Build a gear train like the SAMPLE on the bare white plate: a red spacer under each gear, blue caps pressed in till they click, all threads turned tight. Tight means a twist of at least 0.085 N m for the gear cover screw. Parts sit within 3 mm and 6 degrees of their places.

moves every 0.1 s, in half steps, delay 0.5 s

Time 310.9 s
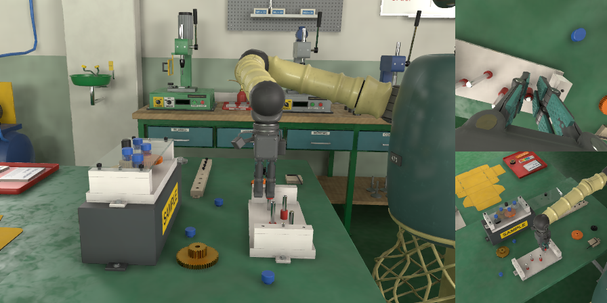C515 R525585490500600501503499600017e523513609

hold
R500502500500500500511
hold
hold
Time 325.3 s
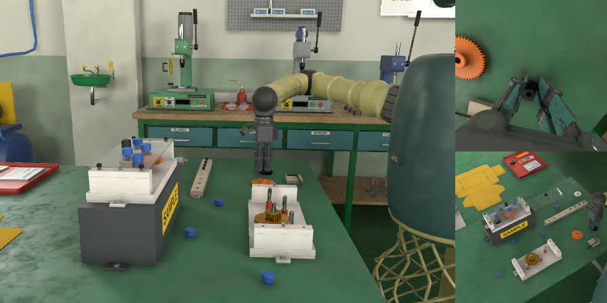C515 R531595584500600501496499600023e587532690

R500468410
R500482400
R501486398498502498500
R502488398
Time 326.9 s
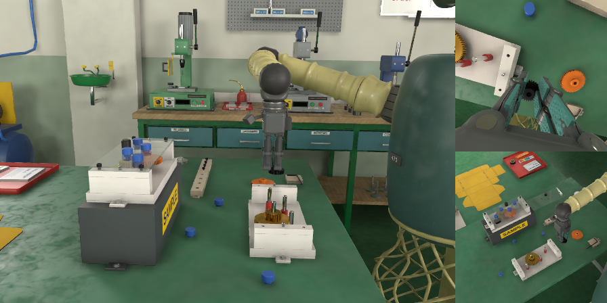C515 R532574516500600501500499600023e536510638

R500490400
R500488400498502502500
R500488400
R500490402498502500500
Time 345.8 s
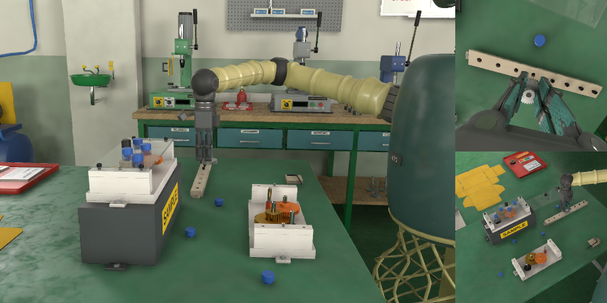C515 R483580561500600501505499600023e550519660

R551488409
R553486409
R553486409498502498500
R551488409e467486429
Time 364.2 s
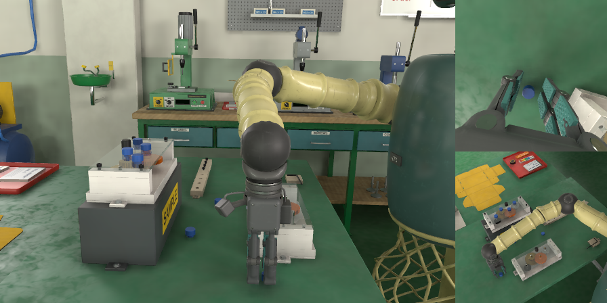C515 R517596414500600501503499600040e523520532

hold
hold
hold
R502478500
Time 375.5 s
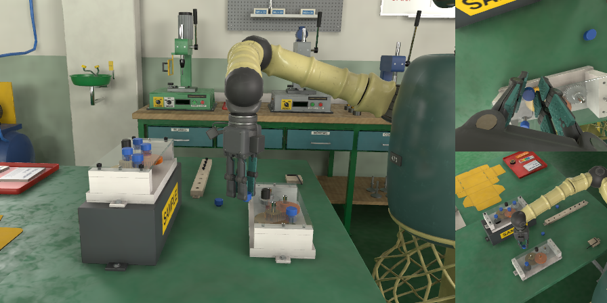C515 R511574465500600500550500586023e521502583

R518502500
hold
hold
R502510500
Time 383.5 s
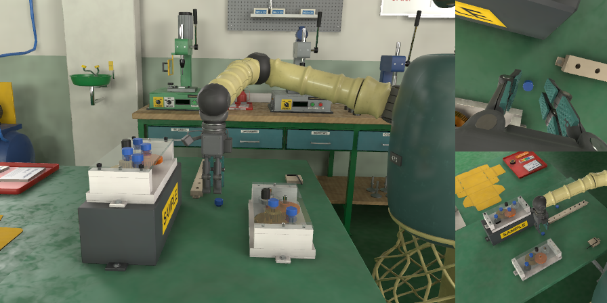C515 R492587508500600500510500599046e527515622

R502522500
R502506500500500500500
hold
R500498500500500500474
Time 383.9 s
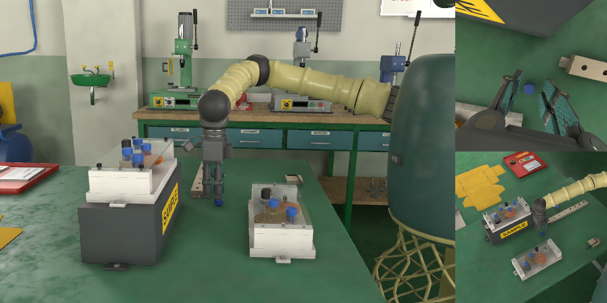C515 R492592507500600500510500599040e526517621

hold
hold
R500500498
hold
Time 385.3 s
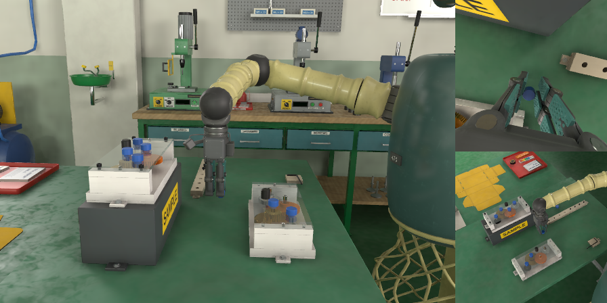C515 R494587506500600500510500600023e526515621

R577464439
R575470439
R572484444
R552510462
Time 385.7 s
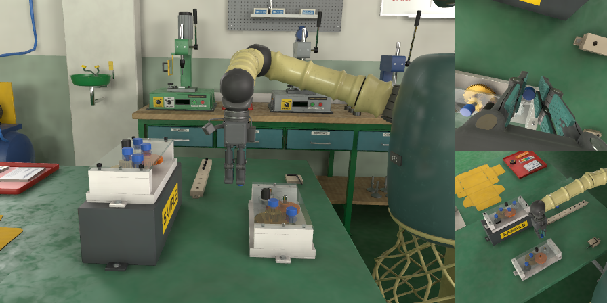C515 R508576495500600501510499599023e525507613

R527528479
R510524494
hold
R500500500
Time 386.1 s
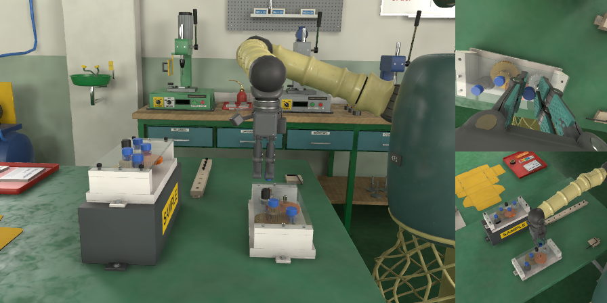C515 R527568480499600501510499599023e524499598

hold
hold
hold
R500500500
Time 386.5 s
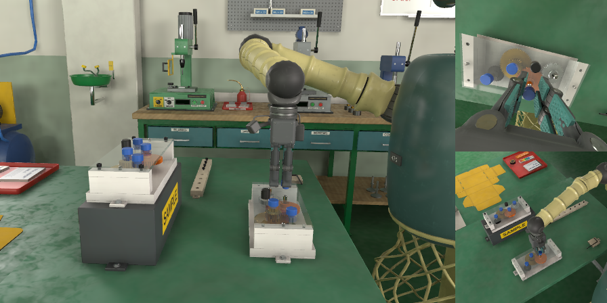C515 R533572476500600501510499599023e523500595

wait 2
R500510500
R500520500
R500520500
R500516500
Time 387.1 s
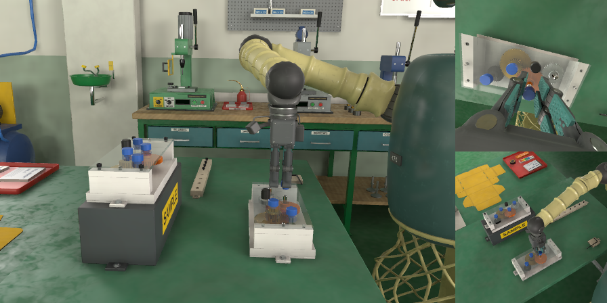C515 R533572476500600501510499599023e523500595

R500514500
R500512498
R500512498
R500510500
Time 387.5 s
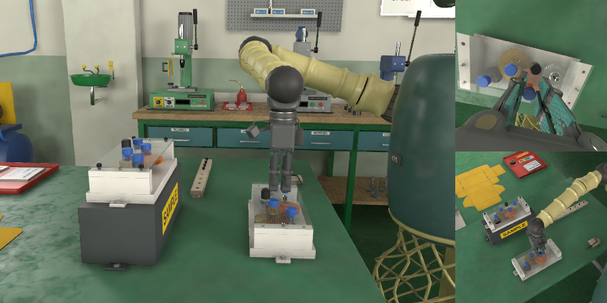C515 R533575476500600501510499599023e522502595

R500508500
R500508500
hold
hold
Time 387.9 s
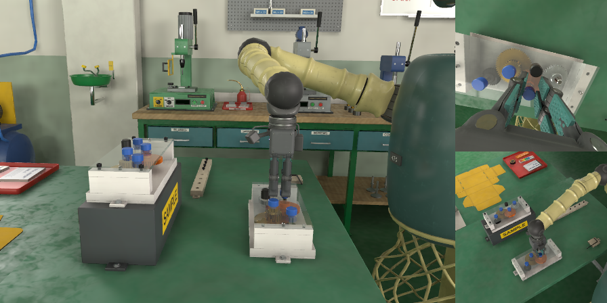C515 R533578476500600501510499599023e522503595

R500502500500500500511
hold
hold
hold
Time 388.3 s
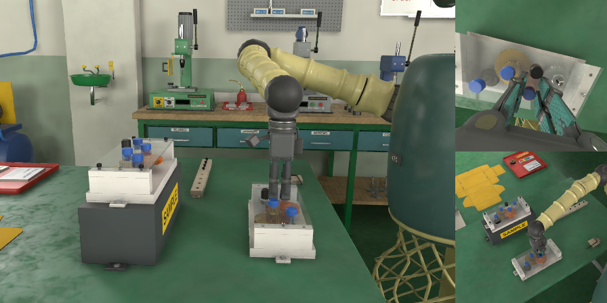C515 R533579476500600501510499600023e522504594

R502498498
R502486498
R504476499
R513480499
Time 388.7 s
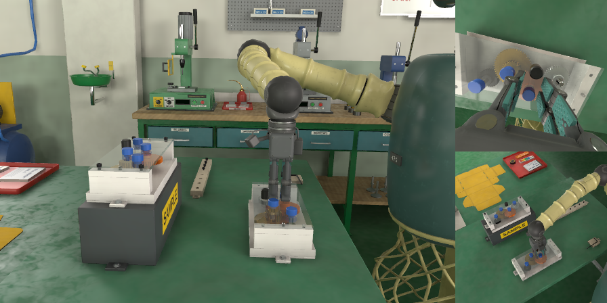C515 R532580476500600500510499599034e522504595

R521488499e500498498
R515494497
hold
hold
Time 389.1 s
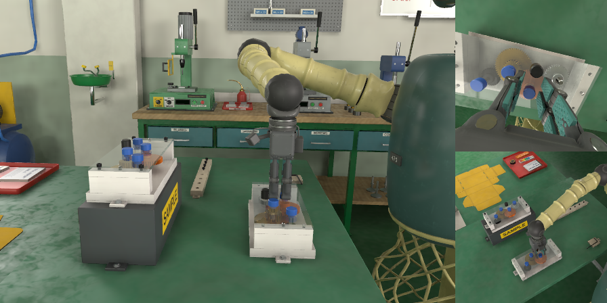C515 R533578476500600500510500599034e522503594

hold
R502500500500500500474
hold
hold
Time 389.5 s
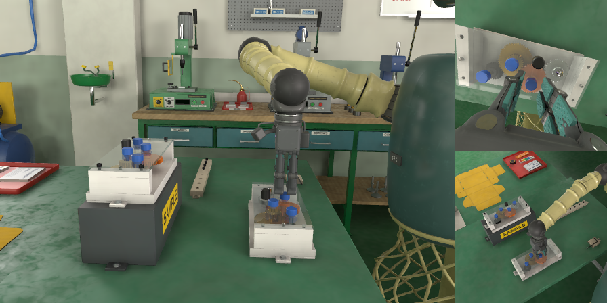C515 R536576476500600500510500599034e522502594

hold
R500506500
R500514500
R500518498
R500520498
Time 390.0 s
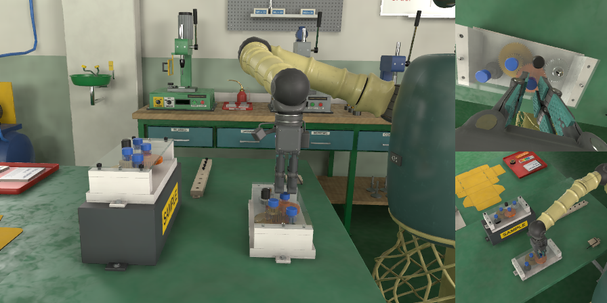C515 R536576476500600500510500599010e522502594

R500522498
hold
hold
R500514500
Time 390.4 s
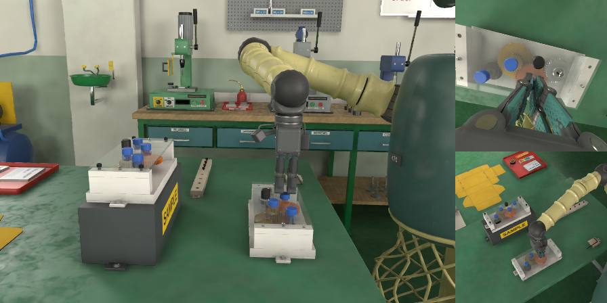C515 R536577476500600500510500599007e522503594

R500506500
R500496498
R500490498
R500488500
hold
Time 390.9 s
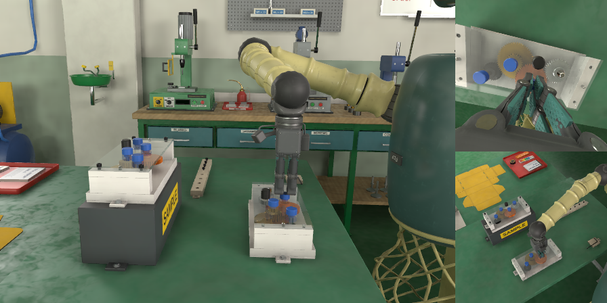C515 R536577476499600500510500599007e522503594

hold
hold
R495482505
R487464513500500500539
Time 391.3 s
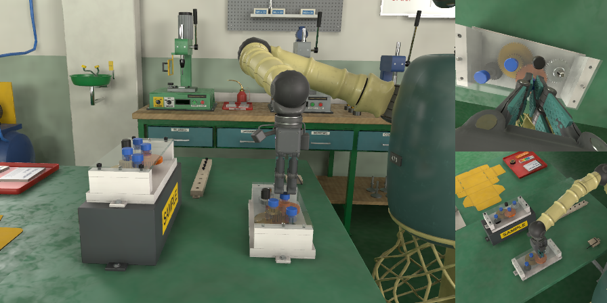C515 R536576476500600500510500600007e522502594

R467470538
R446486559500498500500
R432502573
R432514575e512528572
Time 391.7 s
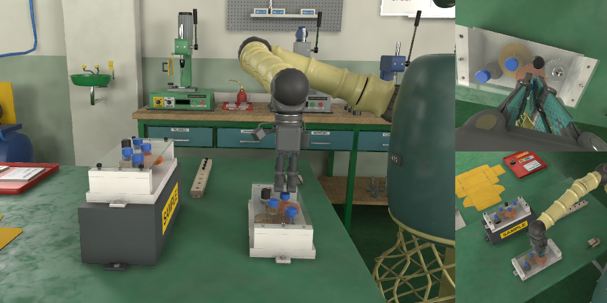C515 R536576476500600500510500599007e522502594

R434518573500498500500e513530569
R432516573e516524565
R432516575502498500500e517522561
R432518575e518522557
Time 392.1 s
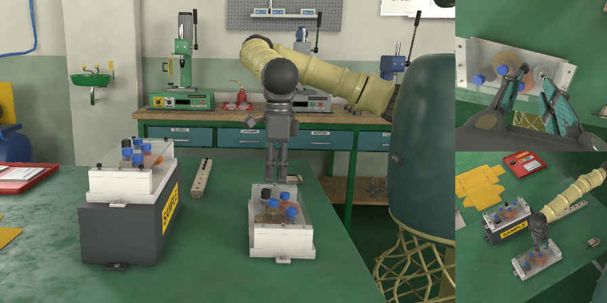C515 R529570484500600500509500600045e525501603

R432518575e518524555
R434516575502498502500
R434516573
R432516573500498500500
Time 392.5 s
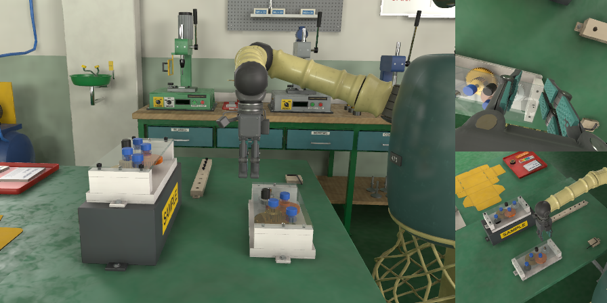C515 R513573500501600500508500600046e528506620

R432518573500498500500
R432518575
R434516573502498502500
R434514573
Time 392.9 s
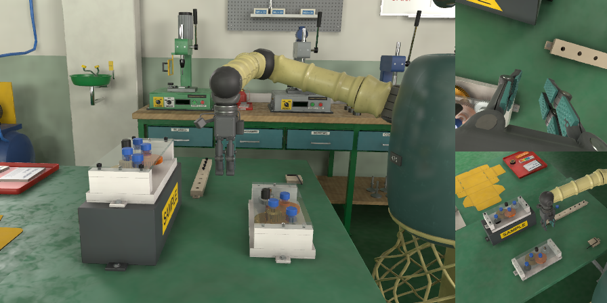C515 R498577517501600500507500600046e532512632

R432516573e513518525
R432516573e510520521
R435518571502498500500e507520516
R439514568
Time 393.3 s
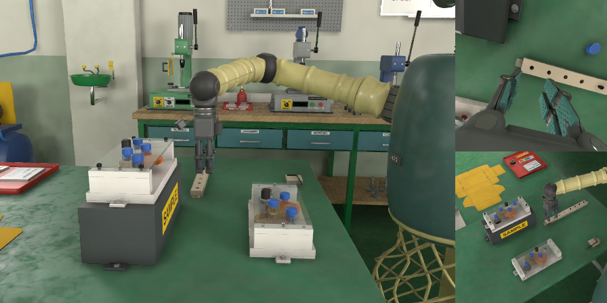C515 R483581534501600500506500600046e536516641

R451512555502498502500
R465508537
R482504518
hold
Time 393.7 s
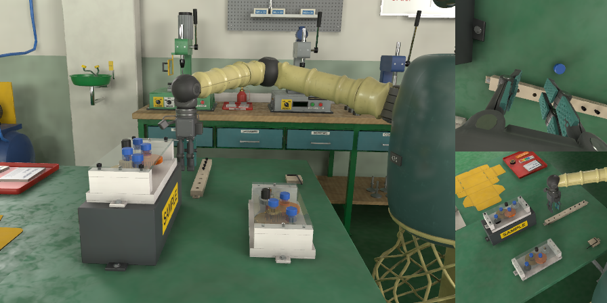C515 R468584550501600500505500600046e539520646

hold
hold
hold
hold
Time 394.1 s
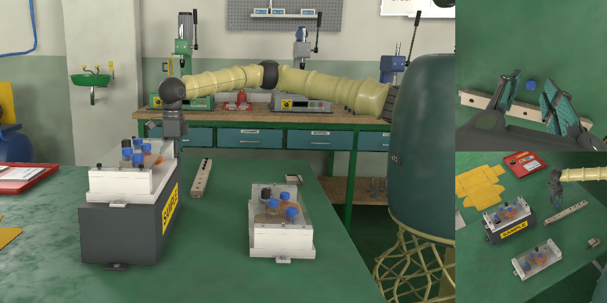C515 R456587563501600500503500600046e540522648

hold
R500498498
hold
hold
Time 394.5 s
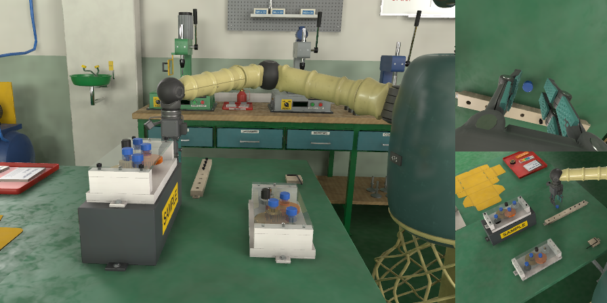C515 R456587563500600501503499600046e540522649

R503516497500500500494
R503534495
R503542495
R502536498
R502520498
R500506498
hold
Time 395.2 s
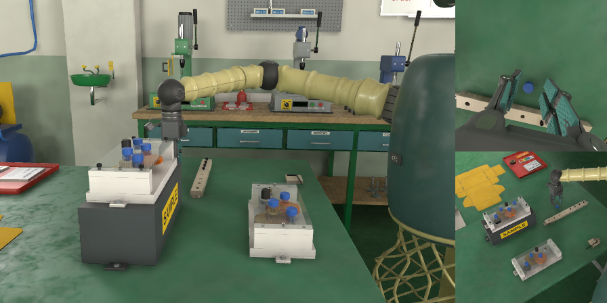C515 R456590563500600501503499600041e540523648

R502500500500500500474
hold
hold
R500498498
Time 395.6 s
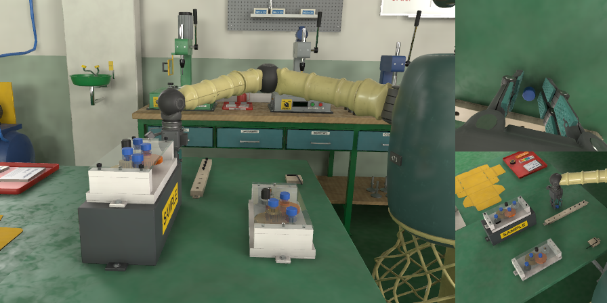C515 R456596562500600501503499600040e539525648

hold
hold
hold
R506478493
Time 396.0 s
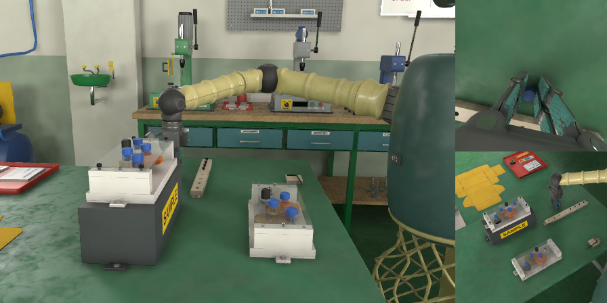C515 R456596562500600501503499600023e539526648

R514458485
R533452462
R552458440
R566468427e494488488
R571478422e491490484
R573482422
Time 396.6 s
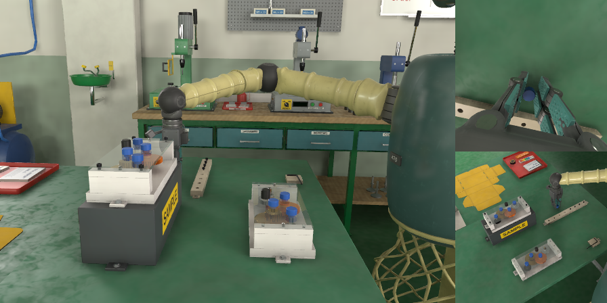C515 R457593562500600501503499600023e539525648

R573482422498500498500
R573482420
R571484420
R571482420
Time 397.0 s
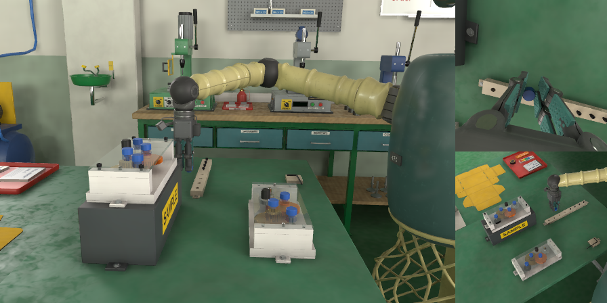C515 R469585549499600501503499600023e539520647

R573482420e480488461
R573482420
R571484422
R571482422
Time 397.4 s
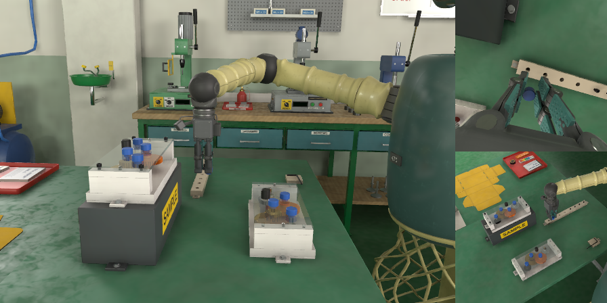C515 R485581532500600501503499600023e536516641

R573482420
R573482422
R568484427
R554488441e485490449
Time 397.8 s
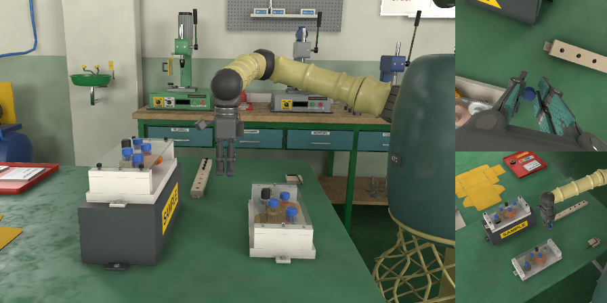C515 R502577514500600501503499600023e532512631

R538490457
R519494478
hold
hold
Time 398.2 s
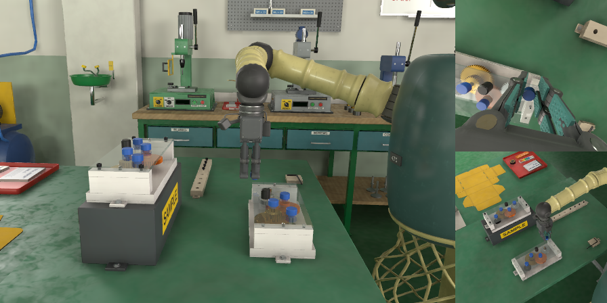C515 R518574497500600501503499600023e527506618

hold
hold
R502508498
R504518499
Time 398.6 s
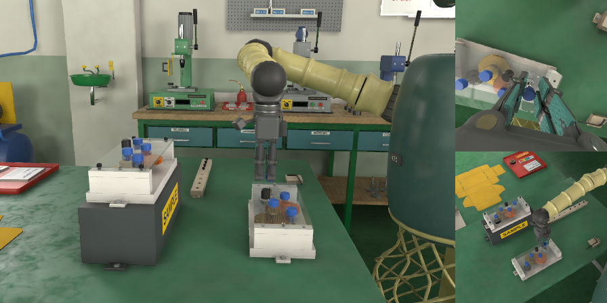C515 R525572490500600501503499600023e525503609

R502520500
R500516500
R500514500
R502514500
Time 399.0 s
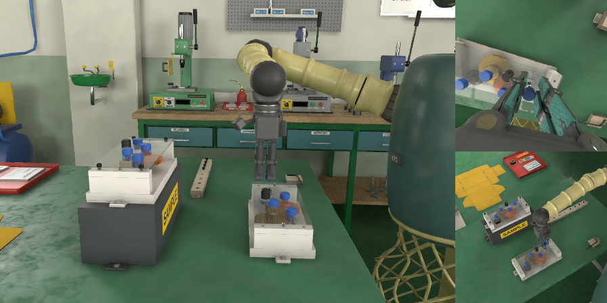C515 R525572490500600501503499600023e525504609

R500512500
R500510500
R500508498
R500506498
